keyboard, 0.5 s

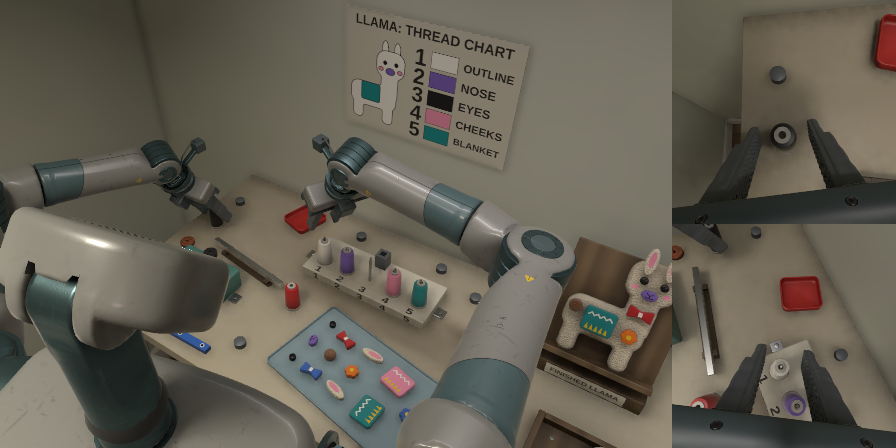R -34 783 919, -22 86 45, 89 0 45, 43. L -300 883 1067, 24 87 43, 88 0 -48, 57. Base. Camera 921, -1 65 76, 100 1 0

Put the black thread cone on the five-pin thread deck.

L> x40
